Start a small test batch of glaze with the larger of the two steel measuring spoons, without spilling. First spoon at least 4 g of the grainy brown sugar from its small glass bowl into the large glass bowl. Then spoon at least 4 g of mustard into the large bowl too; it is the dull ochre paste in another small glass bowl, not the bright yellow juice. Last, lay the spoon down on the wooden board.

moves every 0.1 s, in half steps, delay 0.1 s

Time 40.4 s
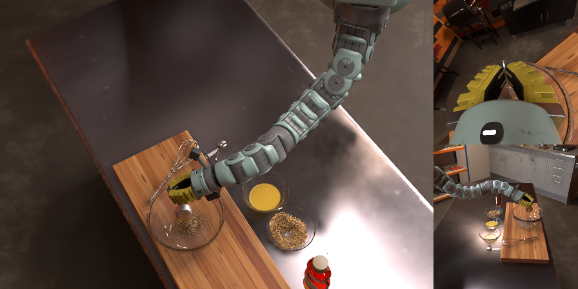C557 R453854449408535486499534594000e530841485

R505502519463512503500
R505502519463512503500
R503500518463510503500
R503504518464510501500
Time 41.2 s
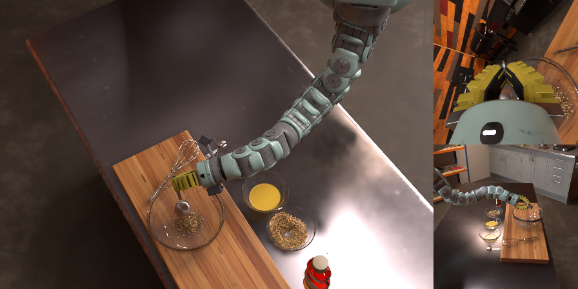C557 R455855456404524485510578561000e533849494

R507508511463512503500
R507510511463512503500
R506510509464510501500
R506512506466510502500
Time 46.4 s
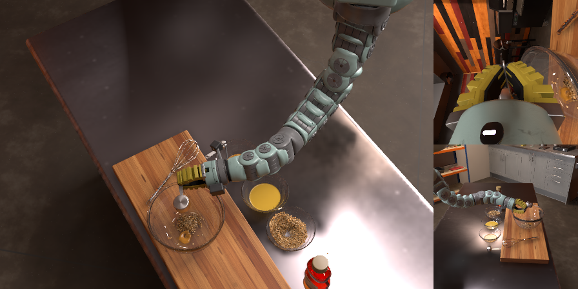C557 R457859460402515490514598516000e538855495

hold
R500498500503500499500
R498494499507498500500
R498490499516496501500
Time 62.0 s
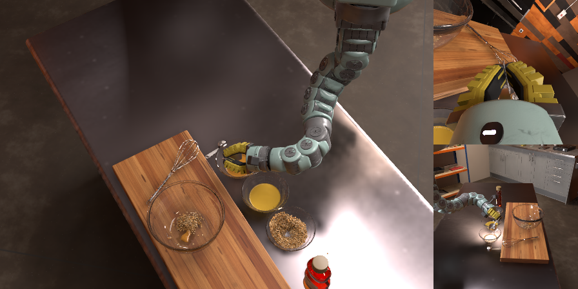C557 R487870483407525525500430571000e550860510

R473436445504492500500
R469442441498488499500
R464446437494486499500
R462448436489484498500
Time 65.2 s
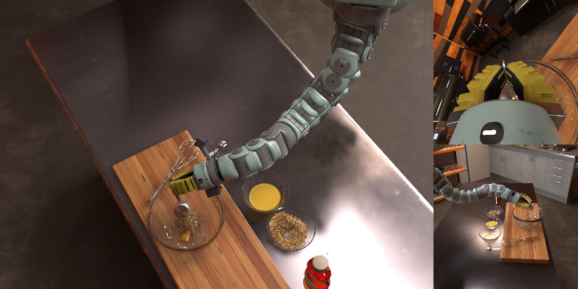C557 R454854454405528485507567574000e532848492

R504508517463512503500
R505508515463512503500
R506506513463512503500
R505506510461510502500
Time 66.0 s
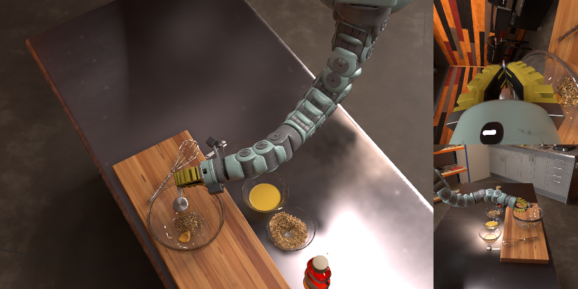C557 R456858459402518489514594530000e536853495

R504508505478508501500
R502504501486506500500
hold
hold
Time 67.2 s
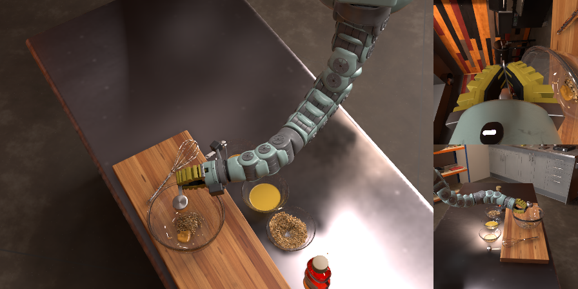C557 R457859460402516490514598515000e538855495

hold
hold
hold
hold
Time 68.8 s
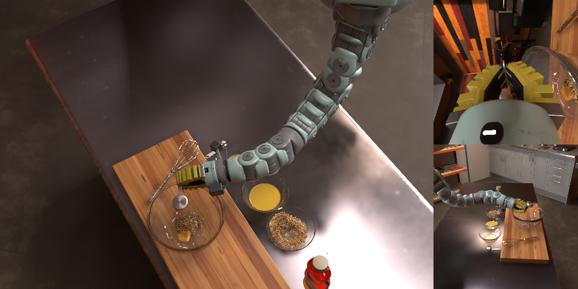C557 R457859460402516490514598515000e538855495

hold
hold
hold
hold
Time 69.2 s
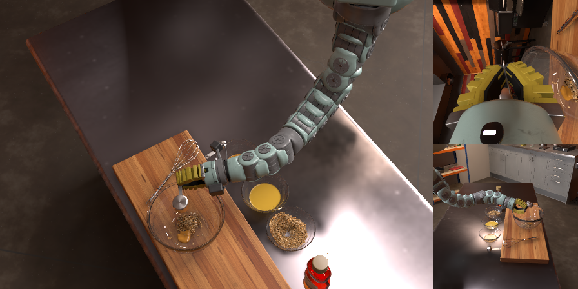C557 R457859460402516490514598515000e538855495

hold
hold
hold
hold
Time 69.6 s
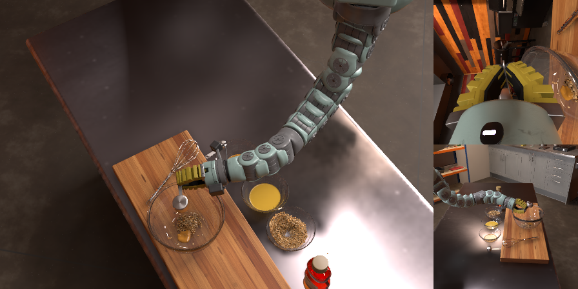C557 R457859460402516490514598515000e538855495

hold
hold
hold
hold
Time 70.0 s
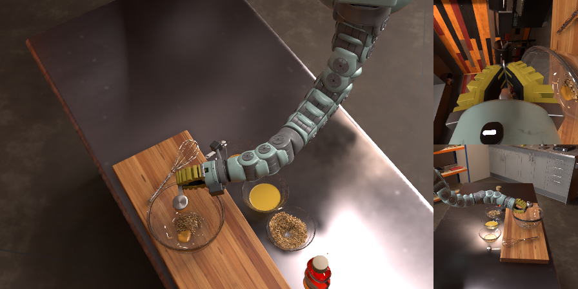C557 R457859460402516490514598515000e538855495

hold
hold
hold
hold
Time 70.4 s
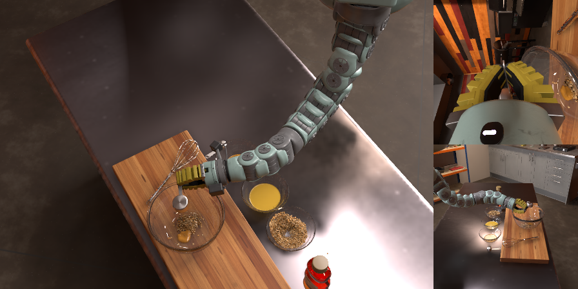C557 R457859460402516490514598515000e538855495

hold
hold
hold
hold
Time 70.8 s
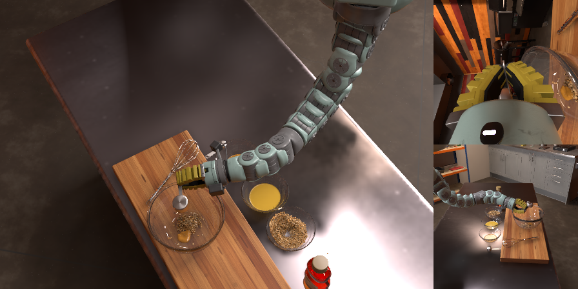C557 R457859460402516490514598515000e538855495

R500498500503498499500
R500494500509498501500
R497490501518496502500
R498484499525492501500
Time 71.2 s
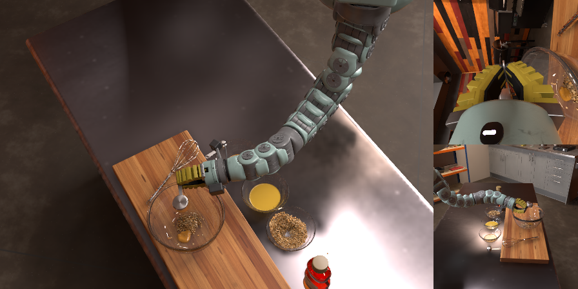C557 R457858460402516490514597520000e538854495

R497480498531490500500
R498478496535488501500
R497478493537488502500
R497480493538490500500
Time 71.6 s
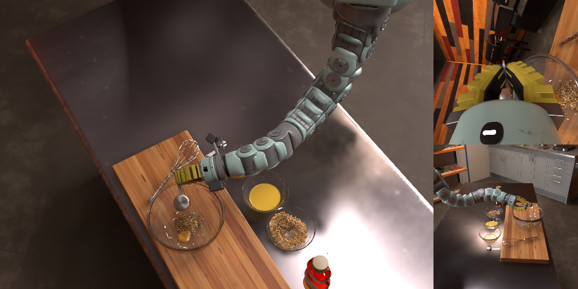C557 R456854459403518486511590543000e536853496

R496480491538490500500
R497480489537490502500
R499484490537488502500
R500484488538488500500
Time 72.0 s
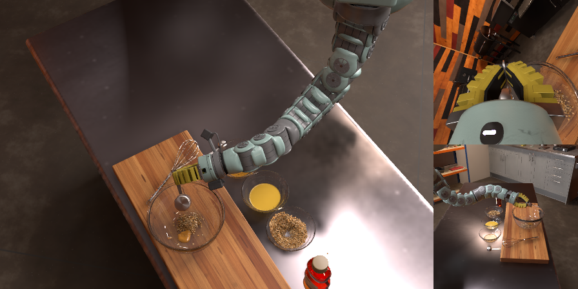C557 R456850457404522485506574567000e534850496

R500484486538488500500
R500486486537490502500
R500488486537490502500
R500488486538490500500
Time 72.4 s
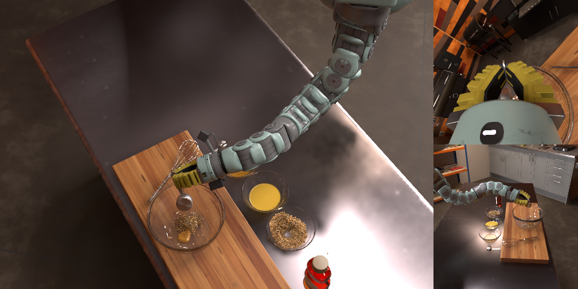C557 R456847454405526483499550586000e531846494

R500488481538488500500
R502490482537488502500
R501492484537490502500
R503496483538490500500
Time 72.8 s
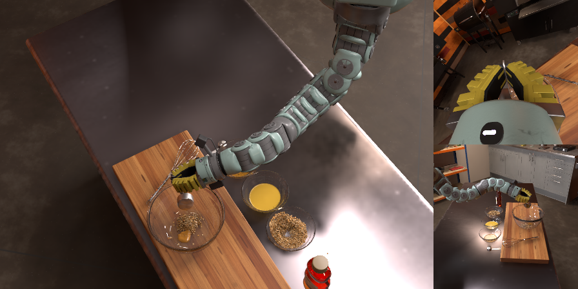C557 R456845451406530483492528596000e530842491

R503498483538490500500
R503498483538490500500
R503498480536488499500
R504498482535488501500
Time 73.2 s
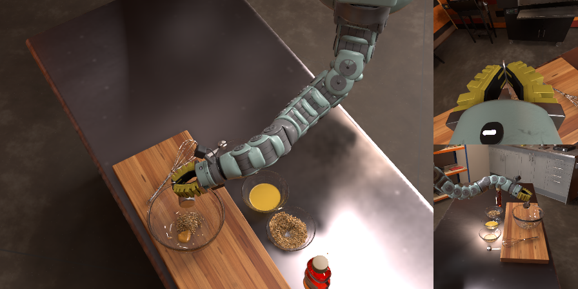C557 R457845447407535485484501599000e530839487

R505502484537490502500
R505506484538490500500
R504504482538488500500
R505504484537488502500
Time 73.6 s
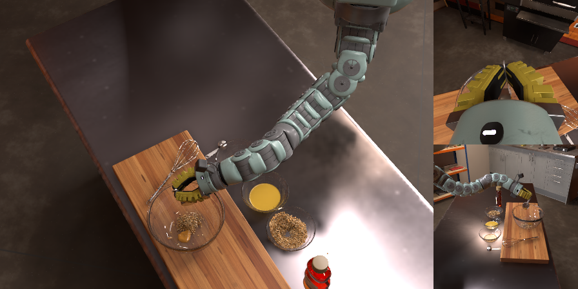C557 R457845444409538487476474594000e531836482

R512510496532492501500
R520512510528498501500
R531514538520504503500
R543516564510512506500
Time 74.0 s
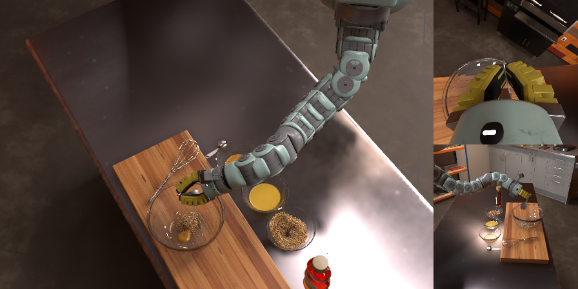C557 R461847444409540492472454584000e533835480

R550522583503518507500
R553520589500520507500
R554518592500520507500
R554520592499522506500
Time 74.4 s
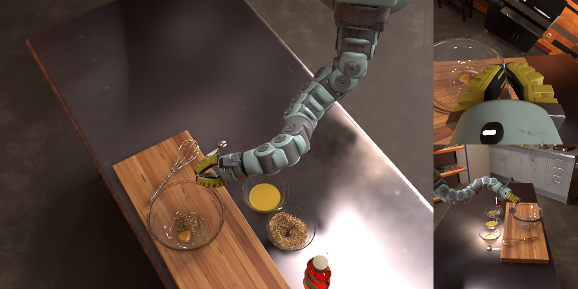C557 R473852464407535505486450585000e538846498

R551522588496522507500
R549522584493520507500
R539524574485516505500
R528528562476510501500
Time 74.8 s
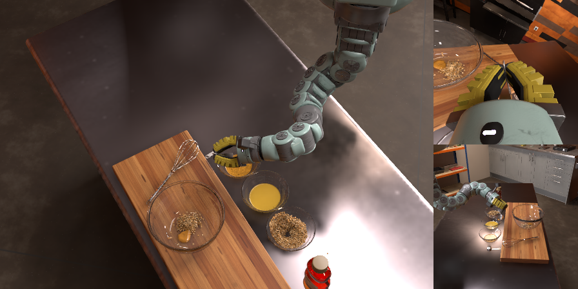C557 R484857481406532515499454589000e543851511

R518530551467506501500
R514534546462502500500
R514534542460500501500
R514536542461500499500
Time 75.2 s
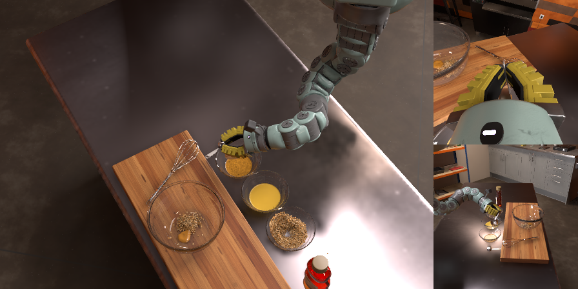C557 R487862490407534509501475597000e548855521

R513534536465500499500
R511528532468500502500
R509522524478500501500
R505514515487500499500
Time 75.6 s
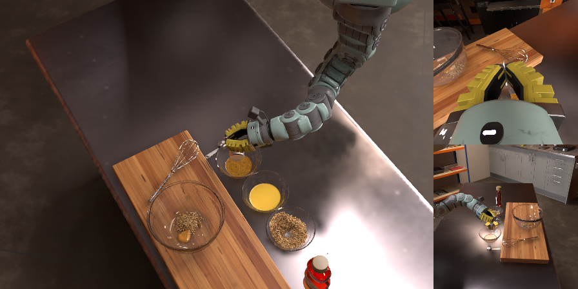C557 R489869498406535502501499600000e557859532

R502506504
R501502503497500501500
hold
hold
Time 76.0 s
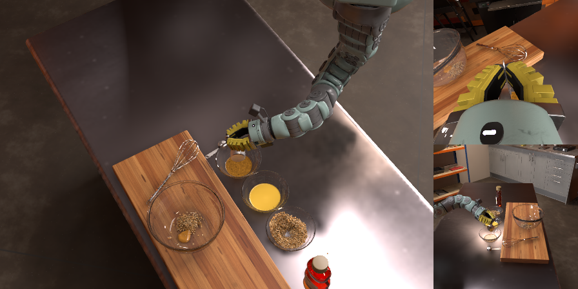C557 R490870499406535500501504600000e560860534

hold
hold
hold
hold
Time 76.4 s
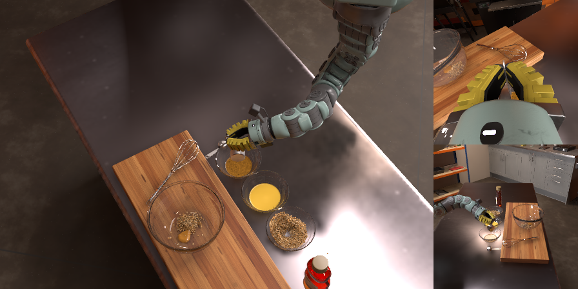C557 R490870499406535500501504600000e560860534

hold
hold
hold
hold
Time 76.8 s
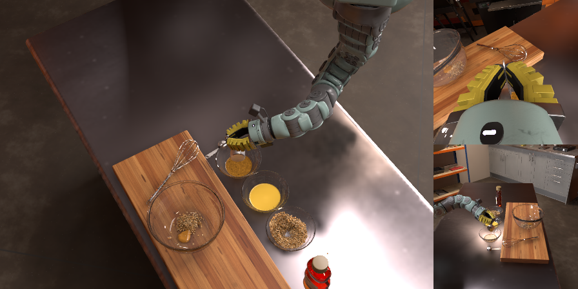C557 R490870499406535500501504600000e560860534

hold
hold
hold
hold
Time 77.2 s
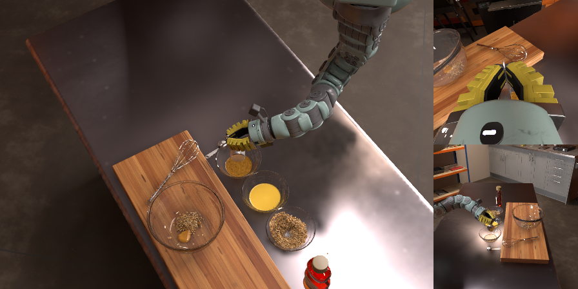C557 R490870499406535500501504600000e560860534

hold
hold
hold
hold
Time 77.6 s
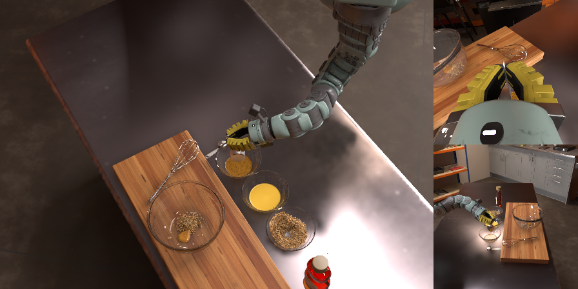C557 R490870499406535500501504600000e560860534

hold
hold
hold
hold
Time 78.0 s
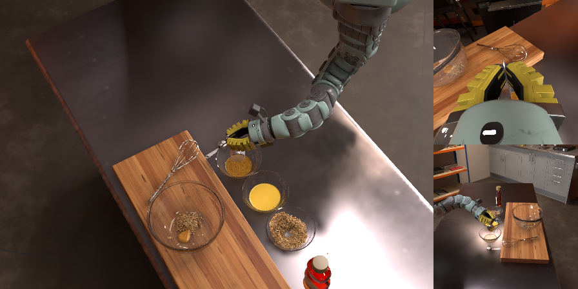C557 R490870499406535500501504600000e560860534

hold
hold
hold
hold
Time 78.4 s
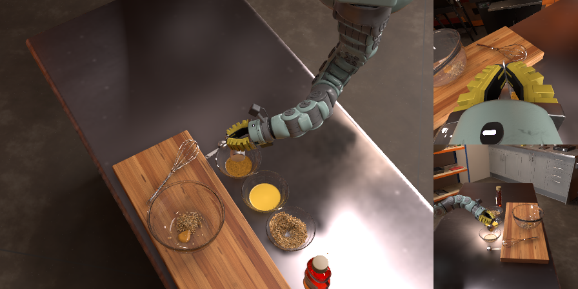C557 R490870499406535500501504600000e560860534

hold
hold
hold
hold
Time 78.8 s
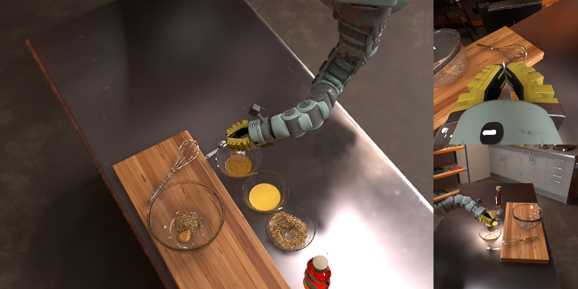C557 R490870499406535500501504600000e560860534

hold
hold
hold
hold
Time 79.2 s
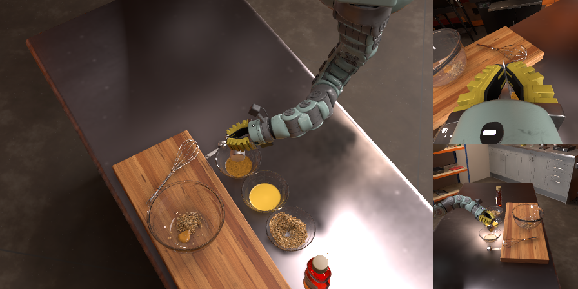C557 R490870499406535500501504600000e560860534

hold
hold
hold
hold
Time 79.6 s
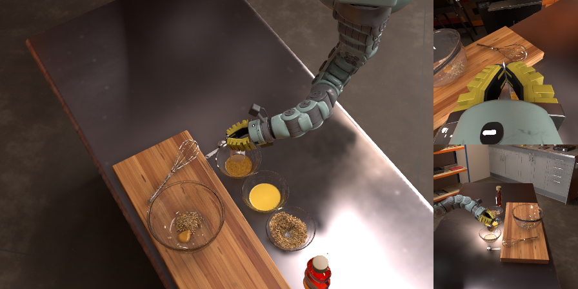C557 R490870499406535500501504600000e560860534

hold
hold
R500508500
R500516500503500499500
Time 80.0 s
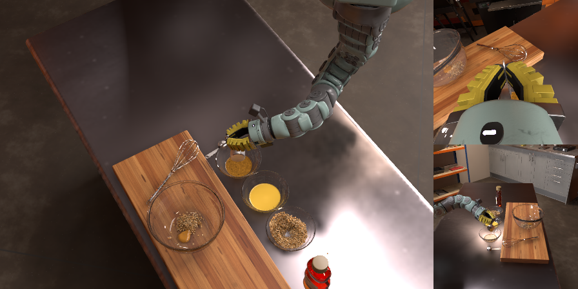C557 R490871499406535500501504600000e560860534

R501530498
R499542497503500499500
R498548499
R500544500503500499500
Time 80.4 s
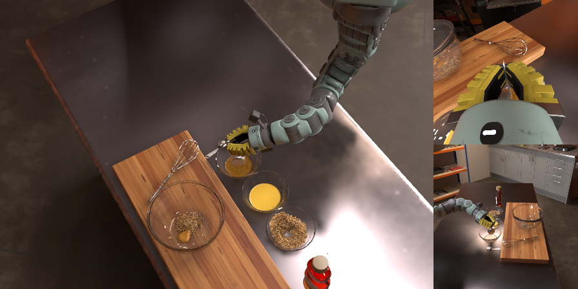C557 R490879498406535500501502600000e561863533

R500534500503500499500
R501522498
R501510498
hold
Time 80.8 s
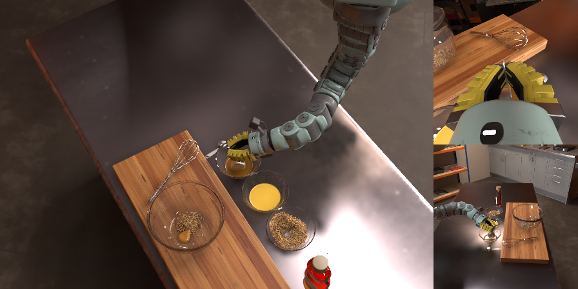C557 R490884498406535501501500600000e562865533

hold
hold
hold
hold
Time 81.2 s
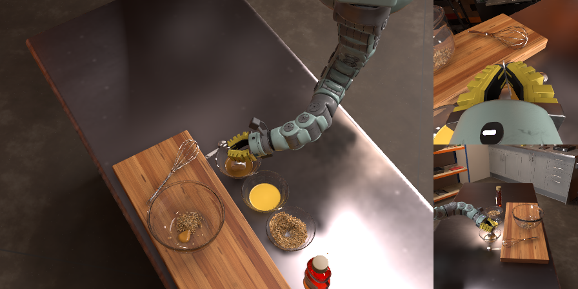C557 R490885498407536501501501600000e562865533

hold
R499500502
hold
R501500503
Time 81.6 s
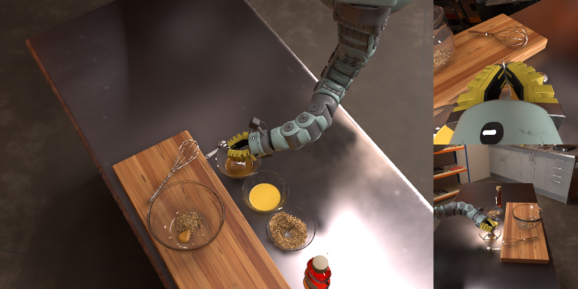C557 R490885498407536501501500600000e562865533

R501500503
R501502503
hold
R499500502
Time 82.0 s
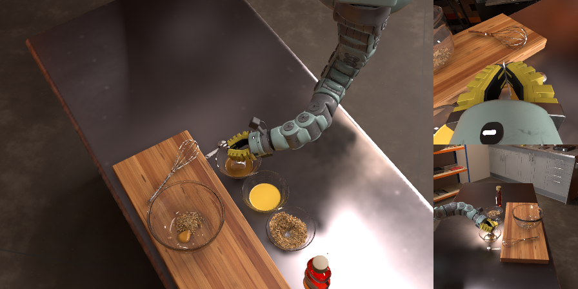C557 R490885499407536501501500600000e562865533

R499500502
R501500503
R501500503
hold
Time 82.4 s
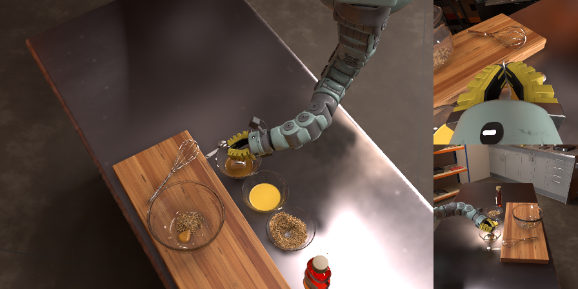C557 R490885499407536501501501600000e562865533

R499502502
R501502503
hold
hold
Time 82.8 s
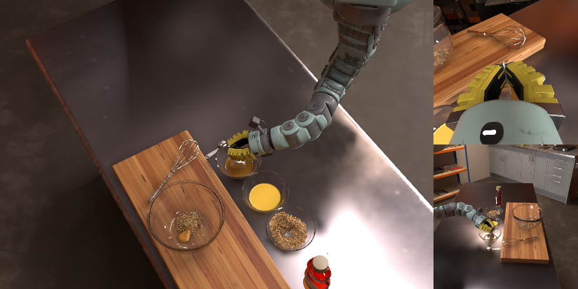C557 R490885500407536501501501600000e562865534

R499500502
R501502503
R501502503
hold
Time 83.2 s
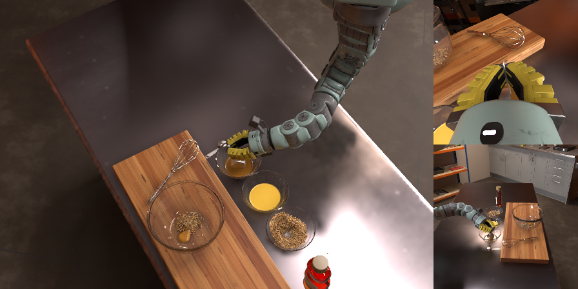C557 R490885500407536501501501600000e562865534

R499500502
hold
R501502503
hold
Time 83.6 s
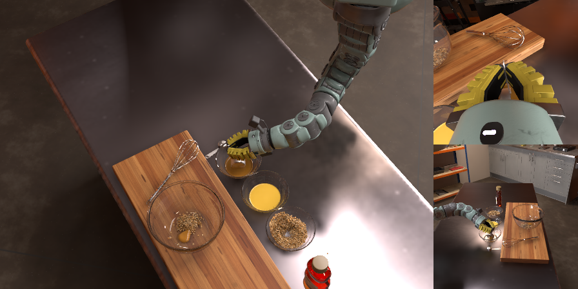C557 R490885500407536501501501600000e562865534

R501502503
hold
R501500503
R501500503
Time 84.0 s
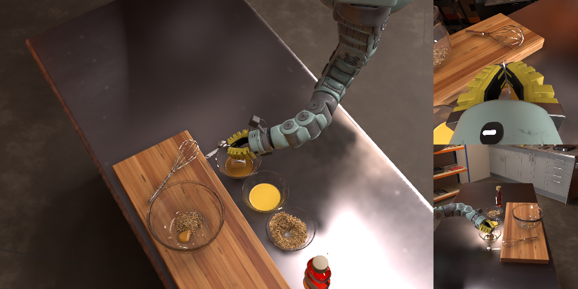C557 R490885501407535501501501600000e563865535

hold
hold
hold
hold
